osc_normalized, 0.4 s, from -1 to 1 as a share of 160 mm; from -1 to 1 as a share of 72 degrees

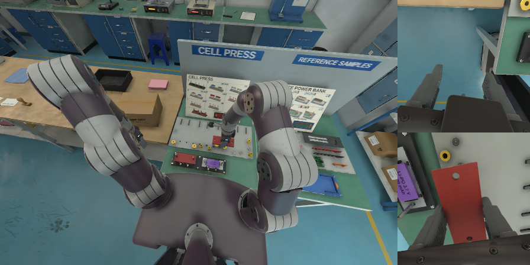R 404 -72 936, 2 -1 -100, 100 -1 2, 56. L 281 393 992, 0 0 -100, -16 -99 -1, 67. Base. Camera 10 13 1640, 52 9 -85, 16 -99 0

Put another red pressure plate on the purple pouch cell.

[-0.385, 0.309, -0.010, -0.001, 0.001, 0.000, -0.05, 0.000, 0.002, -0.001, 0.000, 0.000, 0.000, -0.42, 0.000, 0.000, 0.000]
